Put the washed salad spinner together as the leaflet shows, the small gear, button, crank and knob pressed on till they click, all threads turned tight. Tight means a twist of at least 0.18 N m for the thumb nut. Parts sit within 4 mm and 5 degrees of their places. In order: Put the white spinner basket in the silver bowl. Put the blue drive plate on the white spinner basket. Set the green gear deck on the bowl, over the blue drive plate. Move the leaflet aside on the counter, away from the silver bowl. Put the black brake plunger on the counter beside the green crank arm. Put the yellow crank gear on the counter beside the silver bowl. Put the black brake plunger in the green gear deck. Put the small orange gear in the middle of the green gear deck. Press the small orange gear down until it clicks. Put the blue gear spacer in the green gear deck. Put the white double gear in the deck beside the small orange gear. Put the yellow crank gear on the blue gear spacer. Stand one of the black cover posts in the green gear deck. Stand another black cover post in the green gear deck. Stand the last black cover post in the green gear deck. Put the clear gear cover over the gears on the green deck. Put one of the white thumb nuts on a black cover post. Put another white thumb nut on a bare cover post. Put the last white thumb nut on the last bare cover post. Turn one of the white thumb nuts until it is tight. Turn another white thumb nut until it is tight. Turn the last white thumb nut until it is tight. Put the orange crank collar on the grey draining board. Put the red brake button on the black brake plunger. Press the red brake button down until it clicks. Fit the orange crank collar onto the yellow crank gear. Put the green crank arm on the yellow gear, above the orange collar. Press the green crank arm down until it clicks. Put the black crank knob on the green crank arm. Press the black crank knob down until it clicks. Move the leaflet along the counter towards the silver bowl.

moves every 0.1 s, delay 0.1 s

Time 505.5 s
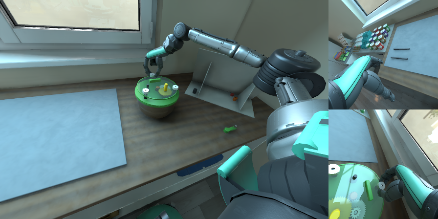C544 R492570386497600500409497542018t514529624i524562625m506562624r490540559l479540553e579526323 L368556233499600500590501457096t515512623i521394624m504394625r487393622l472396602e401571166 E465535

R498500500500547501500
R498500500501549500500
R498500501501552499500m499492497r499501499l500501499
R498500501501555499500e469488512
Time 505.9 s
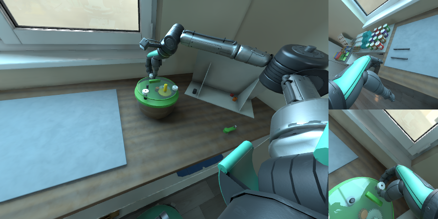C544 R491571386497600502456497590018t514529624i524561625m507562624r490541557l478541552e581523322 L368557233499600500590501457096t515512623i521394624m504394625r487393622l472396602e401572166 E465535

R499500502501557499500
R500500502501557499500t504519494r500502499e451486513
R500500503501557499500
R500499503500556498500
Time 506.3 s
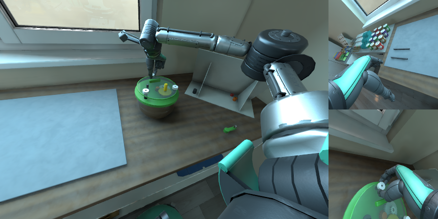C544 R492571387498600504533497594018t514528624i524561625m506561624r490542556l478542551e567518327 L368557233499600500590501457096t515512623i521394624m504394625r487393622l472396602e401571166 E465535

R499499502500556498500
R499499501500553499500t502510498i499496499m500496499e442504501
R499499501500547499500t501500500i500501500m500499500
R500499500500533499500t501499500m500501500e461503496
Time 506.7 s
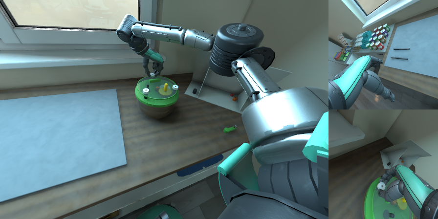C544 R492571387502600503589497546018t513528624i523561625m506562625r490543556l478542551e544519329 L368557233499600500590501457096t515512623i521394624m504394625r487393622l472396602e402571166 E465535

R500500499500517499500t501498500i500502500m500501499
Rt501498500i500503500m500501499
Rt500497500i500503500m500502499
R500499500t500497500i500504500m500503500
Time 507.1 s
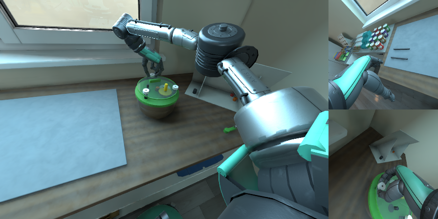C544 R492571387503600502597497525023t514526624i523563625m506565624r490543556l478542551e534520328 L368557233499600500590501457096t515512623i521394624m504394625r487393622l472396602e402571166 E465535

hold
Ri500504500m500503500r500498502l500499502
R500499500500491500500m500502500r500499504l500499503
R500498500500477500500t501500500m500502500r500498507l501498506
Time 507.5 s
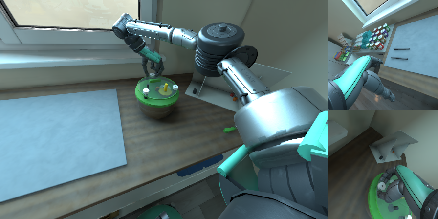C544 R492571387503600502597496526029t514524624i523567625m506568624r490542557l478541552e534520328 L368557233499600500590501457096t515512623i521394624m504394625r487393622l472396602e402571166 E465535

R501498500500462500500i500502500m500501501r500499506l500499504
R501499499500451500500r500499503e553490500
R500500499500446501500i500501501r500500502l500500502
R500500498499444501500r500500502
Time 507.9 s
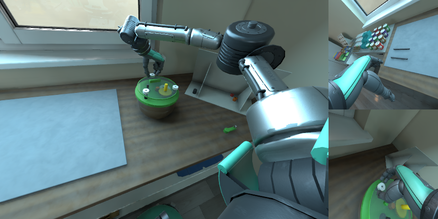C544 R492571388502600504567496574031t515524624i523570625m506569625r490541563l478540556e548517329 L368557233500600500590501457096t515512623i521394624m504394625r487393622l472396602e402572166 E465535

R500500498499444500500m500501500e555504491
R500500499500444500500r500500502l501500501
R500500499500445501500l501500501
R501500499499445501500
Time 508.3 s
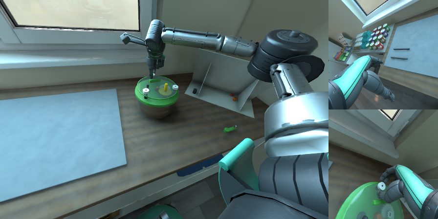C544 R491570387500600504493496600031t515524624i523570626m506570625r490541565l478540558e570518326 L368557233500600500590501457096t515512623i521394624m504394625r487393622l472396602e402571166 E465535

R502500499499447501500l500499501e526509490
R501499500499451502500
R501498501500455502500
R501500501500456501500
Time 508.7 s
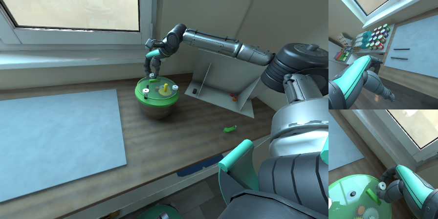C544 R491570386497600501428497570031t515524624i523570626m506570625r490541566l478539559e581522322 L368557233499600500590501457096t515512623i521394624m504394625r487393622l472396602e401572166 E465535

R501500501499455501500
R501499501499453501500t500504500i500494499m500495500
R501499501499449501500t500509500m500490500
R500500501499448501500t500504500i500494500m500495500
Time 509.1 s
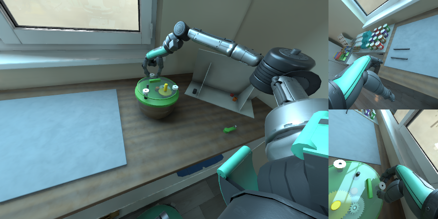C544 R492570386497600500401497512027t515525624i524567625m506568625r490541566l478539559e577526324 L368557233499600500590501457096t515512623i521394624m504394625r487393622l472396602e402572166 E465535

R500501500499453500500t500503500i500496500m501500500
R500501499499465500500i500501500m501498499
R500500499499482500500t501509498i500498499m500494498r500500499l501501499
Rt501516495i499494498m499490497r500500497l501500497
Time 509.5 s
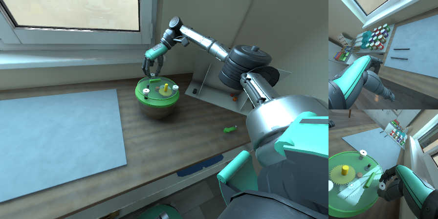C544 R492571386497600497411496455021t515528624i524564625m507564625r490541566l478539559e557529330 L368557233499600500590501457096t515512623i521394624m504394625r487393622l472396602e402571166 E465535

Rt501517495
Rt500513496i499496499r500500497l501500497
R500500500t500512497r500500497l501501497
hold
R500501501r500500497l500500498
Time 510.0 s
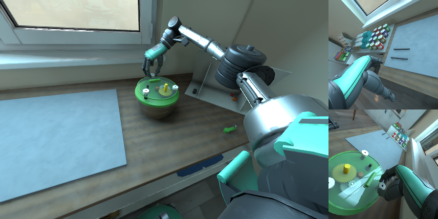C544 R492571386497600497412496453017t516531624i523562625m506563625r490540562l479539555e554529330 L368557233499600500590501457096t515512623i521394624m504394625r487393622l472396602e402572166 E465535

Rm500492497r500500497l500500498
Rt500513496i500496499m500491497l500500498
Rt500515495i500495498m500490496r500501498l500501498
Rt500517494i499494498r500501498
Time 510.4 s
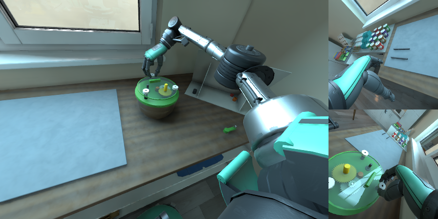C544 R492571387497600497411496454017t516531624i524562625m506563625r490540558l479540552e553529331 L368557233499600500590501457096t515512623i521394624m504394625r487393622l472396602e402572166 E465535

R500501501500501500500t500518494m500489496
R500501501500514500500r499501499l500501499
R500501500500529499500
R500501500501543500500e558497487
R500502500501552500500m499489495r500502499
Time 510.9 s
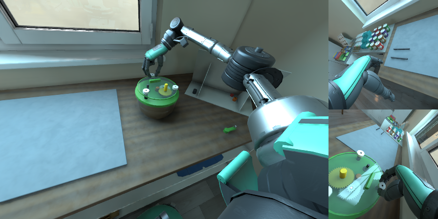C544 R492571387498600497404497471017t516531624i523562624m507563625r490542557l478541551e562529330 L368557233500600500590501457096t515512623i521394624m504394625r487393622l472396602e402572166 E465535

R499502500500553501500
R499502500500550501500
R499502500500547501500e519489490
R499502501501546500500
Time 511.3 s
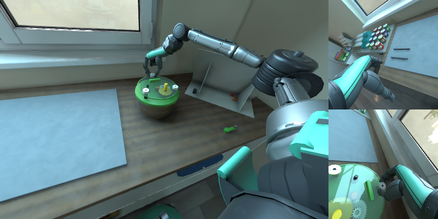C544 R492571387497600500409497541016t515531624i523561624m506563625r490543556l478541551e580526323 L368557233499600500590501457096t515512623i521394624m504394625r487393622l472396602e401571166 E465535

R499502501501546500500
R499502501500549500500
R499502502500552499500
R500502502500555499500
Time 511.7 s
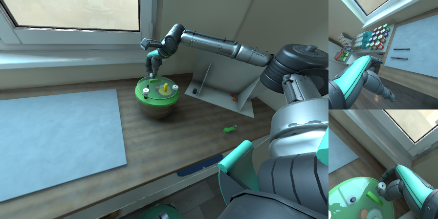C544 R492571387496600502454497589016t515531624i523561624m506563625r490543556l478541551e580523323 L368557233499600500590501457096t515512623i521394624m504394625r487393622l472396602e401571166 E465535

R500502502501556499500e456489514
R500501502501557499500
R501501502500557498500e442493511
R501501502500557499500
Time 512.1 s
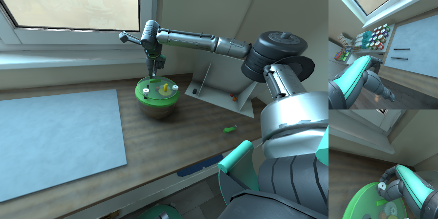C544 R491571387498600504530497595017t515531624i523561624m506563625r490543556l478541551e565519328 L368557233499600500590501457096t515512623i521394624m504394625r487393622l472396602e402572166 E465535

R501501502500556499500t501515496i500496499m500491497e439502504
R501501501500551499500t501506499i500499500m500497499
R501501500499543499500t501500500i500501500m500501500
R500501500499527499500t501499500i500502500e466503496
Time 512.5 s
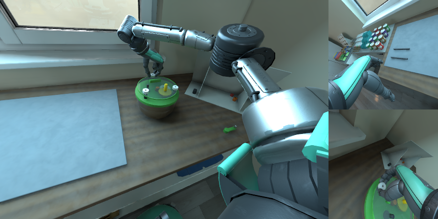C544 R492571388502600504588497547017t514530624i523561624m506564625r490543556l478541551e542519330 L368557233499600500590501457096t515512623i521394624m504394625r487393622l472396602e402572166 E465535

Rt501498500i500502500m500501500
Rt501498500i500503500m500502500
Rt500497500i500504500m500503500
Rt500497500i500503500m500503500
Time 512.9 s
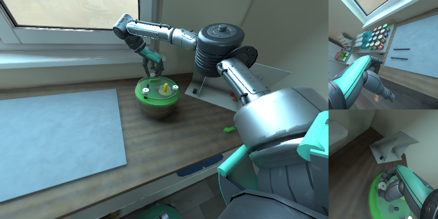C544 R492571388503600502597497525022t514528624i523563624m506566625r490543556l478541551e534520328 L368557233499600500590501457096t515512623i521394624m504394625r487393622l472396602e402571166 E465535

Ri500502501r500499502l500499501
R500499499500493500500t500498500i500503501r500500504l500498505
R500497499500479500500m500501500r500499504
R501497498500464500500t501499500i500502500r500497504
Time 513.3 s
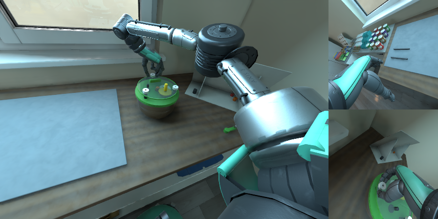C544 R492571388503600502596496529028t514525624i523567625m506569625r490543558l478540552e535520328 L368557233499600500590501457096t515512623i521394624m504394625r487393622l472396602e402571166 E465535

R501498498500452500500i500502500r500497504
R500500498500446501500r500500503l501500502e558493497
R500500499499444501500r500501504
R500500498499444500500r500500502
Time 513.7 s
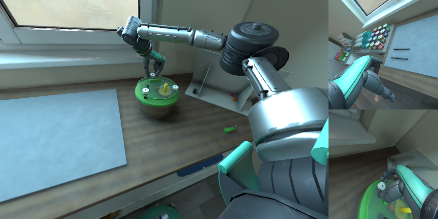C544 R492571387501600504561496579030t515524624i523570625m506570625r490540563l478539556e554517329 L368557233500600500590501457096t515512623i521394624m504394625r487393622l472396602e402572166 E465535

R500500498499444500500r500500502l500500502
R500500499500444501500r500499501e546510487
R501500500500445502500l500500502
R501500500499447502500
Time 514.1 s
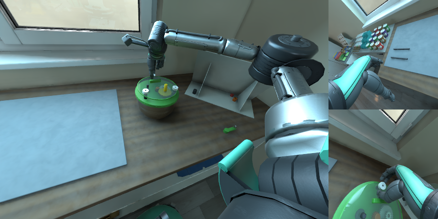C544 R491571387499600503485497599031t515524624i523570625m506570625r490541565l478539558e574520325 L368557233500600500590501457096t515512623i521394624m504394625r487393622l472396602e402572166 E465535

R501499500499451501500
R501499501500454501500
R501500501500455501500
R501499501499455501500
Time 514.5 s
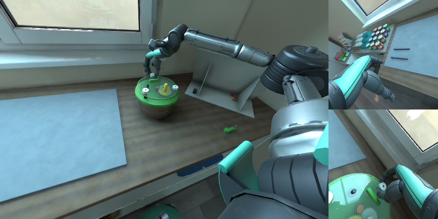C544 R492570386498600501424497565031t515524624i523570625m506570625r490540566l478539559e582524322 L368557233499600500590501457096t515512623i521394624m504394625r487393622l472396602e401571166 E465535

R501499501499453501500t500504500i500496500m500496500
R501499501499449501500i500490500m500495500
R501500501499448501500t500504500i500495500m500495500
R500501500499452501500t500504500i500495500m500495500
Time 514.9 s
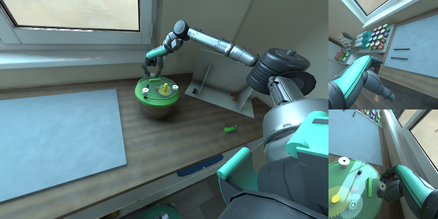C544 R492570386497600499400497503025t515527624i523566625m506567625r490540566l478539559e573527326 L368557233499600500590501457096t515512623i521394624m504394625r487393622l472396602e401571166 E465535

R499501499499463500500t500501500i500499500m500499500
R499501499499480500500t500507498i500495499m500497498r500500499l500500499
R500500499t500515496i499493498m500494497r500500497l501500497
Rt501519494i499491497m500492496
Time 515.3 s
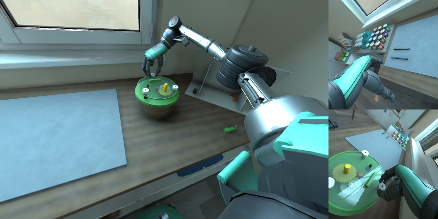C544 R492571386497600497412496453019t516528624i523561625m506564625r490540566l478539559e554529330 L368557233499600500590501457096t515512623i521394624m504394625r487393622l472396602e402571166 E465535

R500500500500500499500r500500497
Rt500518495i499490497m499490497r500500497l501500498
Rl500500498
Rt500517494i498491497r500500497l500500498
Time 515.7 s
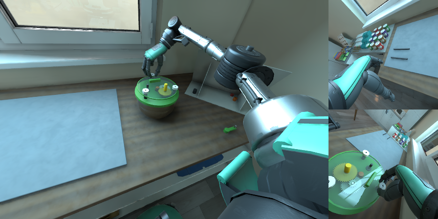C544 R492571386497600497412496452016t517531624i524560625m506563624r490540562l479539556e553529330 L368557233499600500590501457096t515512623i521394624m504394625r487393622l472396602e402571166 E465535

R500500500500510500500t500518494r500500497l500500498
R500501500500525500500e539498495
R501501500500540500500r500501498l500501498
R500501500500550500500
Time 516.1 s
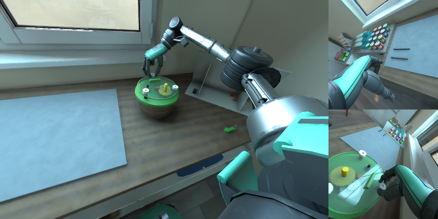C544 R492571386497600497406497467016t517530624i523559625m506562625r490540559l479539554e561529330 L368557233500600500590501457096t515512623i521394624m504394625r487393622l472396602e402571166 E465535

R500501500501553500500
R499501500501551501500r499501499l500501499e536492484
R499501500501548501500
R499501500500546500500
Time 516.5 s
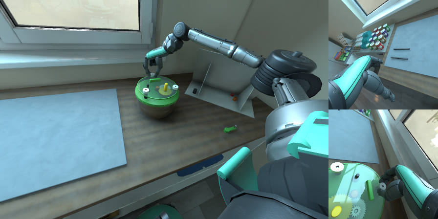C544 R492570386497600500407497536016t516530624i523559625m505563625r490541558l478541552e579526323 L368556233499600500590501457096t515512623i521394624m504394625r487393622l472396602e401571166 E465535

R499501500500546500500r500501499l500501499
R500501501500548500500
R500501501500551499500e480488508
R500501501500554499500
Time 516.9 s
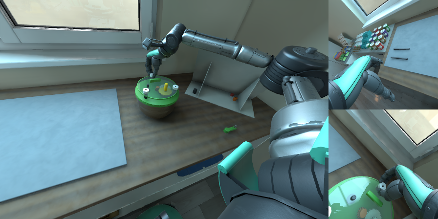C544 R492570386496600502449497586016t515531624i523559625m505563625r490542556l478542551e581524322 L368556233499600500590501457096t515512623i521394624m504394625r487393622l472396602e401571166 E465535

R500501501501556499500
R500501501501557498500e450490514
R500500501500557498500
R501500501500557498500
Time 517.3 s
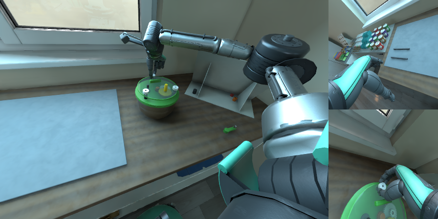C544 R491571387498600504524497597016t515531624i523559625m505563625r490542556l478542551e566519327 L368557233499600500590501457096t515512623i521394624m504394625r487393622l472396602e402572166 E465535

R501500501500557499500t503517495r500501500e439500505
R501500500500553499500t501508498i500496499m500495498
R501500499499547499500t500499500i500501500m500500501r500499500e447504497
R500500499499532499500m500501500r500499500
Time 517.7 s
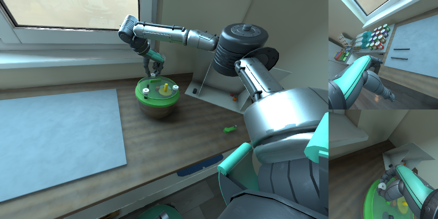C544 R492571388501600504585497552016t515530624i523559625m505563625r490542556l478542551e544519329 L368557233499600500590501457096t515512623i521394624m504394625r487393622l472396602e402571166 E465535

R499499499500515499500t500499500i500502500m500502500
Rt500498500i500502500m500502499
Rt500497500i500503500m500503500
Rt500495500i500508500m500505500r500499502l500499501
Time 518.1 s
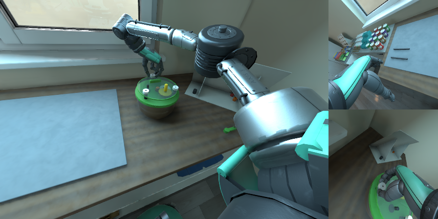C544 R492571387503600503597496525021t515528624i524562625m506566626r490541556l478542551e534520328 L368557233499600500590501457096t515512623i521394624m504394625r487393622l472396602e402572166 E465535

Rm500503500r500499506l501498505
Rr500499505l500498504
R501500500500494500500m501500500l501498506e506495501
R501499500500480500500r500500502
